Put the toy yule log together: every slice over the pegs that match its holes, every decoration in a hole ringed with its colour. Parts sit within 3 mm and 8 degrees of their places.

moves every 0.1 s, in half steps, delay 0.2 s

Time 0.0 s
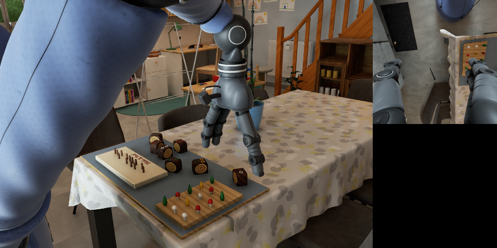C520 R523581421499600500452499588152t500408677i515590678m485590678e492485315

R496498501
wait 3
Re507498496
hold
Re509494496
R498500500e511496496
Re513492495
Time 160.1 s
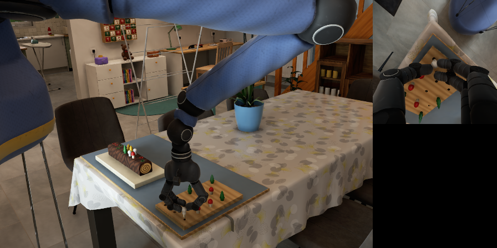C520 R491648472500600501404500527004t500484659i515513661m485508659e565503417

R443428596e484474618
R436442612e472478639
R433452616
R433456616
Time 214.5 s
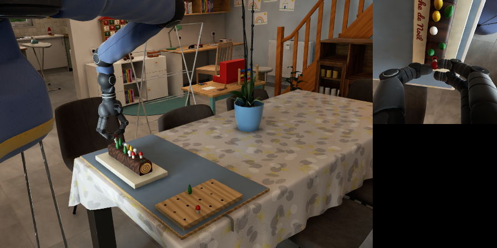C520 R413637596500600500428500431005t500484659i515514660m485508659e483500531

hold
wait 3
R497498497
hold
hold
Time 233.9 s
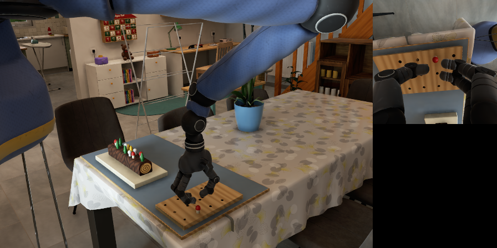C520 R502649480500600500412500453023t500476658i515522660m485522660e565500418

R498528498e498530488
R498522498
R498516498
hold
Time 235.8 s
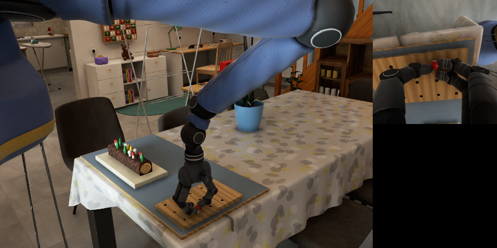C520 R501658479500600500412500453008t500482659i515515661m485511660e564507419

Rt500505498i500496498m500500499
hold
R498494500i500496499
R498486500m500499500
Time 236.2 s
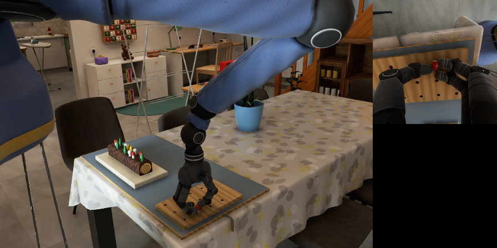C520 R501658479500600500412500453006t500484658i515514660m485510659e564507419

R498480498i500496498
R498478498
R495464503
R488438513
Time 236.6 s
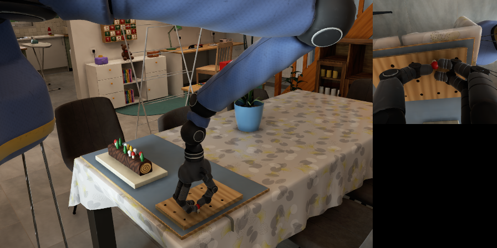C520 R501655479500600500412500453005t500484658i515514661m485509659e565505417

R472418532500502500500
R453412559e496468560
R435422581498502498500
R427434597498502498500
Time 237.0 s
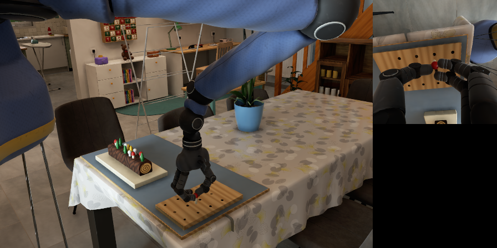C520 R498643484500600501411500454005t500484658i515514660m485509659e565500422

R422448602
R421458601498502500500e464488630
R420460603500504500500e458484630
R418460605e449488627
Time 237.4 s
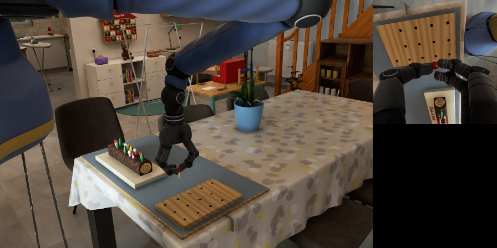C520 R483630504500600500411500455005t500484658i515514660m485509659e559497448

R418462603500502500500e447490617
R418464603500502500500e442490612
R418464605e439490607
R420464603502502500500e434486602
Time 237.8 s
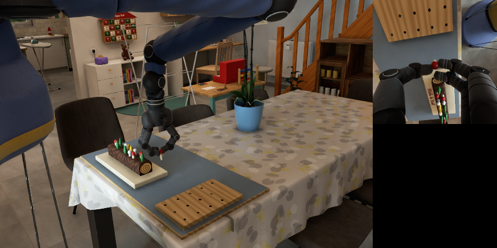C520 R467623525500600500410500457005t500484658i515514660m485509659e547494475

R421464601
R420462605502504500500e426468595
R418468603e415454600
R418468605500502500500e414460594
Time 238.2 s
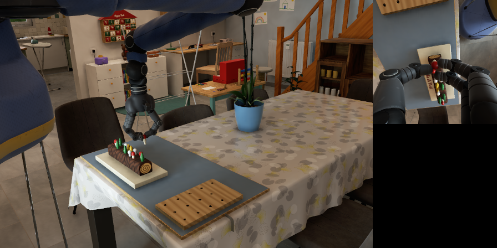C520 R451616547500600500409500458005t500484658i515514660m485509659e532490496

R418474605500502500500e413480584
R418478607
R418492605502502500500
R418504603502504500500
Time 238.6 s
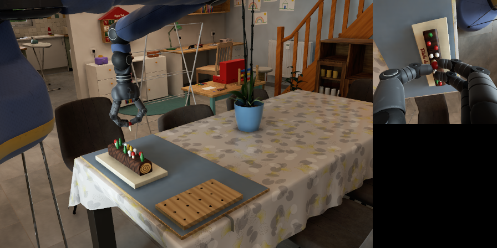C520 R434611569500600499408500460005t500484658i515514660m485509659e512484515

R421522601
R426546595e396536559
R440576574502502500500t500502500i500495498
R459598549
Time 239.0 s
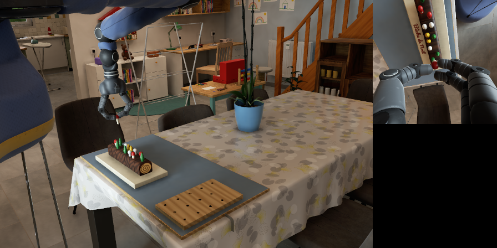C520 R417614591500600499408500462005t500484658i515514660m485509659e490489528

R480600523
R495578507
R502548500
R501520496
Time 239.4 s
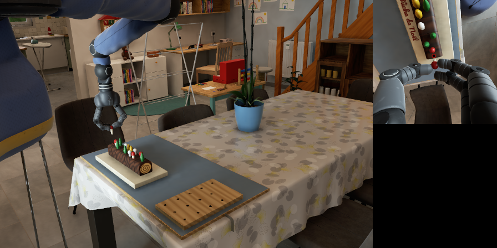C520 R410633601500600498407500463005t500484659i515514660m485509659e479501533

hold
hold
R498500498502500500500
hold
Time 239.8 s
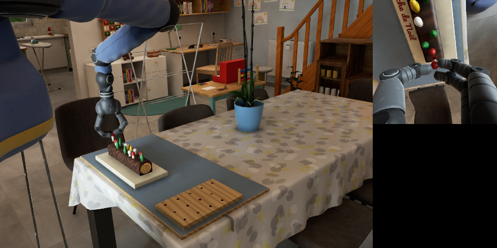C520 R410637601500600500407500463005t500484659i515514660m485509659e479503532

R498498498
hold
hold
hold
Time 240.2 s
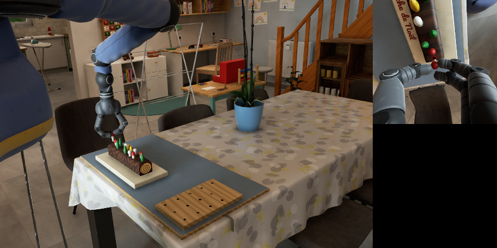C520 R410637601500600500407500463005t500484659i515514660m485509659e479503532

hold
hold
R497498497
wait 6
R502504498
R503512497
R503512497
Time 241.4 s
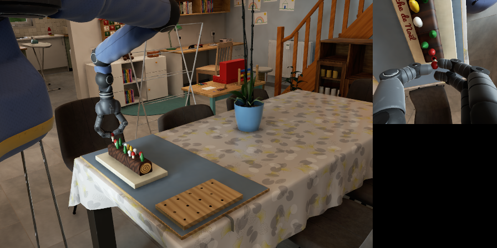C520 R410637600500600500407500463005t500484659i515514660m485509659e479504532

R500508500
R498506500
R496508499
R497508497
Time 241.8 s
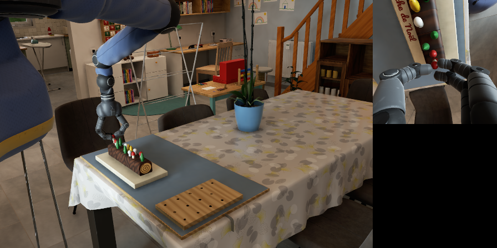C520 R411640600500600500407500463005t500484659i515514660m485509659e479505532

R498508498
R498510498
R498510498
hold
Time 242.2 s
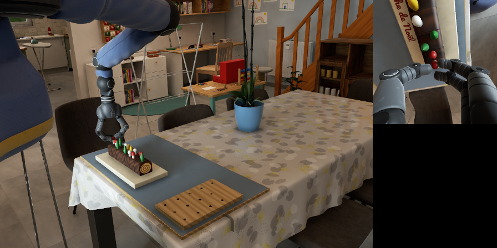C520 R411642600500600500407500463005t500484659i515514660m485509659e479507532

hold
hold
R498498500t500502499i500498499
Rt500500499i500499500
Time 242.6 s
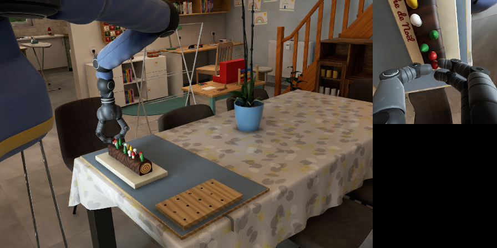C520 R411643600500600500407500463005t500484659i515514660m485509659e479508532

Rt500498500i500501500m500502500
Rt500497500i500503500m500503500
R498496498t500496500i500504500m500505500
R498490498t500493500i500508500m500511501
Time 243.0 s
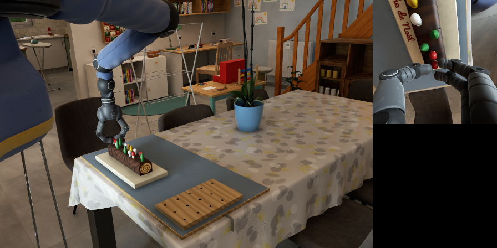C520 R411643600500600500407500463007t500482659i515515661m485510659e478508532

R498468498t500495500i500506500
R498440498t500498500
R497402497i500501499m500503500
R496376489e522430499
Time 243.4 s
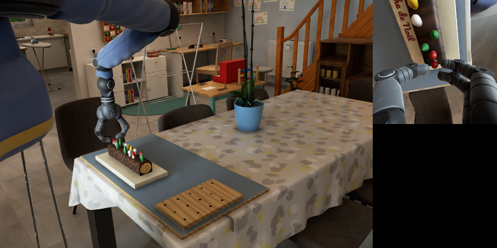C520 R411639600500600501407500463022t500476659i515522661m485520660e480504532

R492370471m500501500e526422497
R486388452e529432490
R484424444e521440493
R485464448
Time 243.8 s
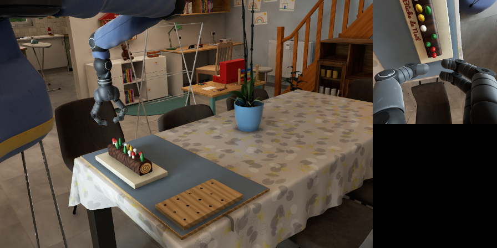C520 R410615597500600501407501463023t500476659i515522660m485522660e487488530

R489490468
Re497482503
hold
hold
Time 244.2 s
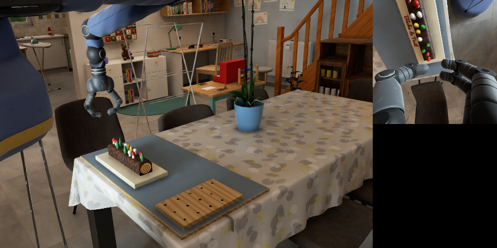C520 R408608588500600501407501463023t500476659i515522660m485522660e489482529

R497498497
hold
hold
hold
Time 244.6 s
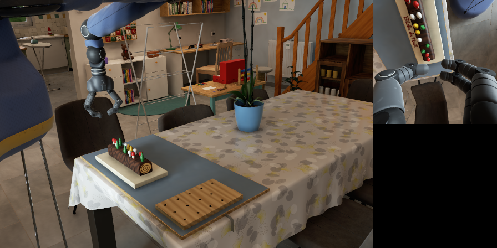C520 R408608588500600500407500463023t500476659i515522660m485522660e488481529

hold
hold
hold
hold
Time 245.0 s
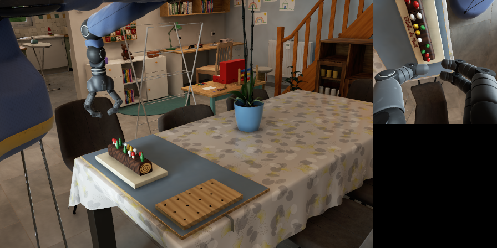C520 R408608588500600500407500463023t500476659i515522660m485522660e488481529

hold
hold
hold
hold
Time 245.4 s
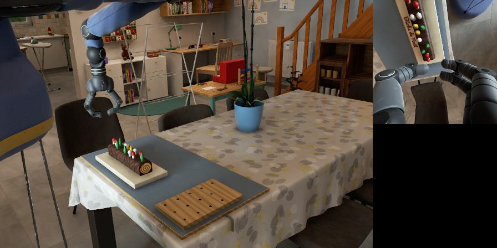C520 R408608588500600500407500463023t500476659i515522660m485522660e488481529

done
